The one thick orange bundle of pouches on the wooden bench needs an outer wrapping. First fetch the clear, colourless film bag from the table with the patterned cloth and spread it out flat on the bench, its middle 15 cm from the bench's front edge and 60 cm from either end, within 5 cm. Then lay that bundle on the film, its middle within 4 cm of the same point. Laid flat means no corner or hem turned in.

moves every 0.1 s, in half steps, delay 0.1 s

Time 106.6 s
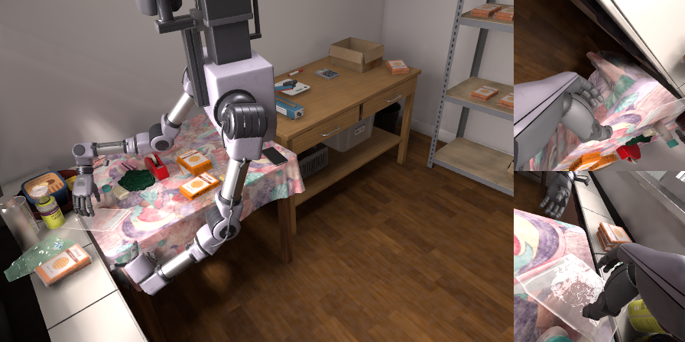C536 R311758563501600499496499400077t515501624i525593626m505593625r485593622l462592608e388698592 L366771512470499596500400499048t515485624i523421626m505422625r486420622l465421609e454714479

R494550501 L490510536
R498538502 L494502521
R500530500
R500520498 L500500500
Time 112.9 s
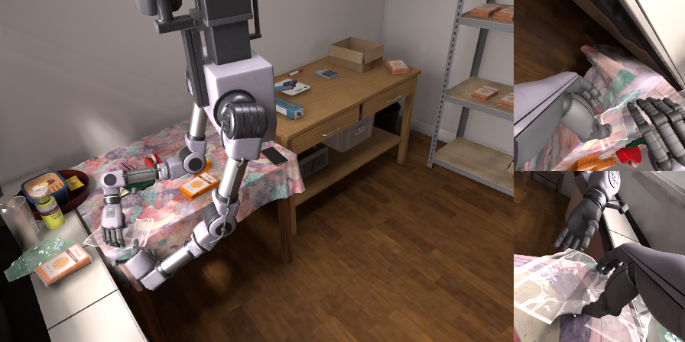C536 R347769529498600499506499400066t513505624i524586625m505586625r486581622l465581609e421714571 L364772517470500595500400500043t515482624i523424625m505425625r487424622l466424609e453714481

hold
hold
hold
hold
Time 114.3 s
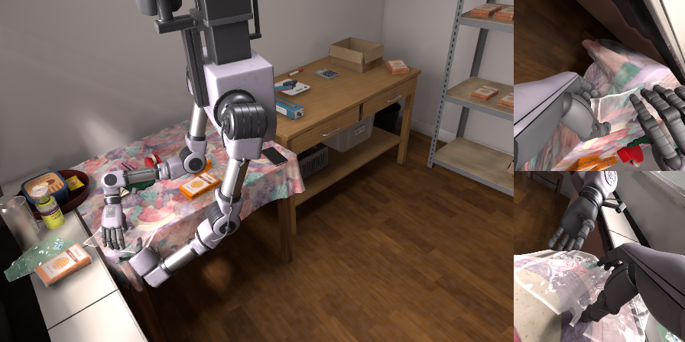C536 R348769529499600499506499400091t514494624i525599626m505601625r484600622l461597605e421714572 L367772520470500595500400500038t515480624i523427625m505427625r487426622l466425609e455714484

Rt502496499i500501499 L502500500
Rt502497500m500499500
Rm500497500
hold
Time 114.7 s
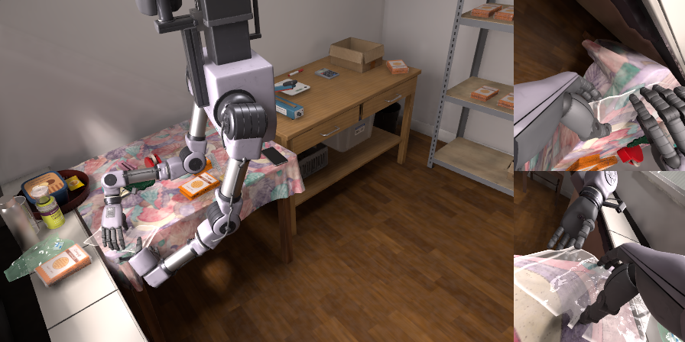C536 R348769529499600499506499400096t515490624i525600625m505603625r484600622l461597605e421714572 L367772519470500595500400500039t515480624i523426625m505426626r487426622l466425609e456714484

Rt501501500m500497500
Rm500497501
Rt501503501m500496501
hold
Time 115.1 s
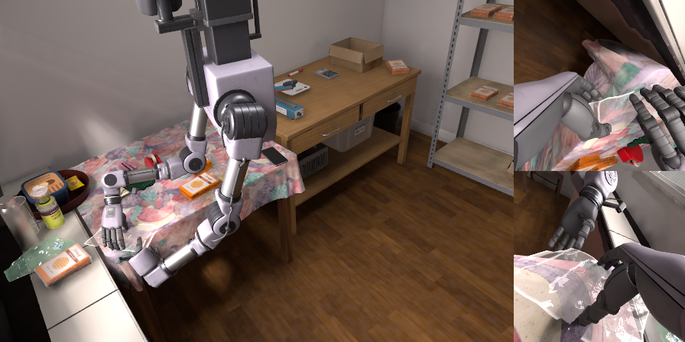C536 R348769529499600498506498400096t515490623i525600625m505602625r484600622l461597605e421714572 L367772519470500595500400500039t515480624i523426625m505426626r487426622l466425609e456714484

Rt501504502
Rt501505501m500496500
Rt500504501m500497501
Rt500506502i500495501m500498500r500497500l501498501
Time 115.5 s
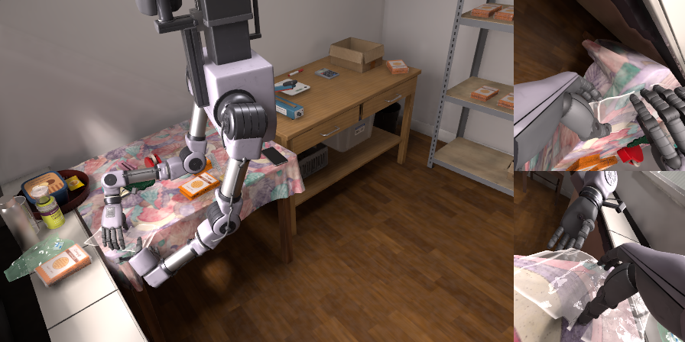C536 R348769529499600499506499400093t516491624i525599625m505600625r485599622l461597606e421714572 L367772519470500595500400500038t515480624i523427625m505426626r487426622l466426609e456714484

Rt500511503i499492502m500497501r501493500l501495502
Rt499512503 Lt500496500i500503500m500504500r500504500l501503500
L502500502t500495500i500504500m500506500r500505500l501505500
Rt499511503
Rm500498500
Rt499510502i499493501
hold
Lt500496499i500501500m500502499r500501500l500500499
Lt500491499i500504500m500503499l500501500
Lt500496500i500503500m500504500r500503500l501503500
Lt500495500i500504500m500506500r500505500l501505500
hold
Rt499509502
hold
hold
Lt500496499i500501500m500502499r500501500l500500499
Lt500492499i500503500m500503499l500501500
Lt501488498i500506499m500504499r500502500
Lt501487498
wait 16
R507498507
R507474507t500508502
R508442509
R507404515
R501366528500502498500 L504496501m500504499
R496330547500504498500i500494501 L504486499
R502500500500500500500 L502500500
hold
hold
hold
hold
hold
hold
hold
hold
hold
hold
Lm500504499
Ri500495501
hold
Rl501496502
hold
Rt500507502
hold
hold
hold
hold
Lt499500500i500499500m500501500r500501500
Lt500496500i500503500m500505500r500504500l501503500
Lt500495500i500504500m500506500r500505500l501505500
hold
hold
hold
hold
Lt500496499i500501500m500502499r500501500l500500499
Lt500492499i500503500m500503499l500501500
Lt501488498i500505499m500504499r500502500
hold
hold
hold
hold
hold
R502498500
R502496500
R502494500
R502492500
R502490500
hold
R502486500
hold
R502484500
hold
hold
hold
hold
hold
Li500505499
hold
hold
hold
hold
hold
hold
hold
hold
hold
hold
hold
hold
hold
hold
hold
Rt500506502
Rt500501500i500501500m500501500r500499500l501498501
Rr500502500l500501500
Rt499502499
hold
hold
Rt499503498
hold
Rt499501497 Lm500504499
Rt499499497
hold
hold
Rt498498496
hold
hold
hold
hold
R500482500t498499496
R500480500 Li500505499
R500478500
R500474500 Lt499500500i500500501m500502500
R500472500 Lt500496500i500503500m500505500r500505500l501505500
R500468500
R500466500
R500464500
R500460500t499501499
R500458500t500502500 Lt500501500i500499500m500501500r500501500l500499500
Lt500496499i500501500m500502499l500501500
Lt500492498i500503499m500503499r500502500
Lt501489498i500505499m500504499
hold
hold
hold
hold
hold
hold
hold
hold
hold
hold
hold
hold
hold
hold
hold
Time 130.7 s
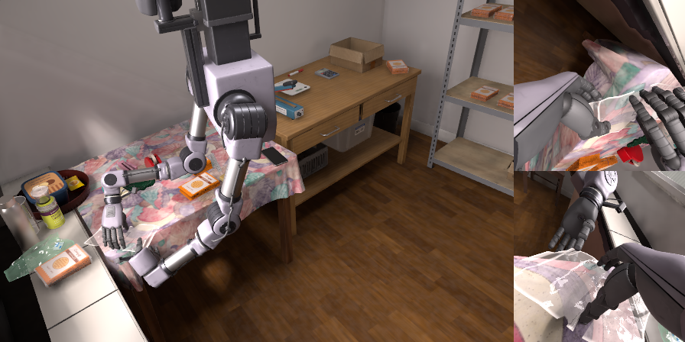C536 R348769529500600499506499400092t515493624i525599625m505600625r485598622l461598605e421714571 L367772519470500595500400500033t515476624i523429625m505427625r487427622l466426609e456715484

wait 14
Lt500499501i500501501m500503500r500504500l501503500
Lt500497501i500503501m500505500r500505500l501505500
hold
hold
hold
Lt500497500
hold
Lr500505500
Lm500505500
Lr500506500
hold
Li500504500
Lt500502500
Lm500505500
hold
hold
hold
Ll501505500
Li500499500m500505500
hold
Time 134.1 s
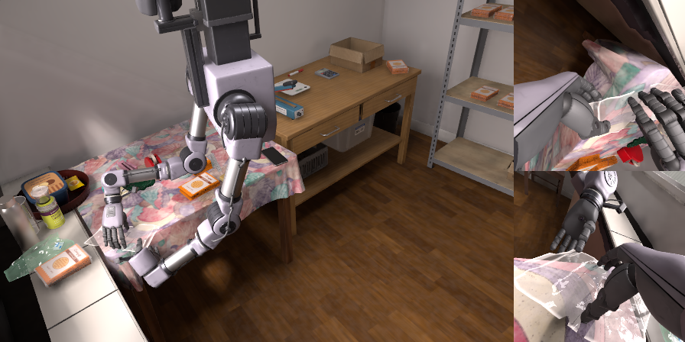C536 R349768529502600500506500400091t514494625i525599625m505600625r485599622l461598605e421714571 L367772519470500595500400500032t515475624i523429625m505428626r487428622l467428609e456715484

hold
hold
hold
Lm500505500
hold
hold
hold
hold
hold
Lr501506500
hold
Lm500506499l501505500
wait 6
Lt500501500m500501499l501505500
Lt500496499i500502500m500502499
Lt500500501i500501500r500503500l500502500
Lt500497501i500504501m500505500r501506499l501505500
hold
Lt500497500i500504500
hold
hold
Lm500506500r500501500
hold
hold
Lt500497500
Lt500501500i500499500l500501500
Ll500501500
Ll500500499
Ll500500499
Ll500500499
Ll500500499
Ll500500499
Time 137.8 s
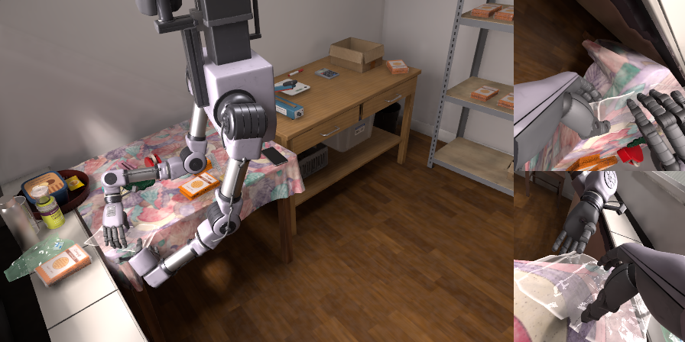C536 R350768530503600500506500400090t514494625i525599625m505600625r485599622l461598605e421714571 L367772519470500595500400500031t515475624i523429625m505430626r487429622l467429609e456715484

Ll500499500
Ll500499500
R487466496 Ll500499500
Ll500499500
Ll500499500
Lm500506499l500499500
Ll500499500
Ll500500501
Ll500500501
Ll500501500
Ll500501500
Ll500501500
Ll500501500
Lm500501499l500501500
Lt500496499i500502500m500502499r500502499
Lt500500501i500501500r500503500l500502500
Lt500497500i500504500m500506499r501506500l501505500
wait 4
Lt500501500m500501499
hold
L502502502
hold
Li500499500m500501500r501506499l501505500
Lt500496500i500502500m500502500
Lt500492498i500504499m500503499
Lt501489498i500505499m500504499l501505500
hold
hold
hold
Ll501505500
hold
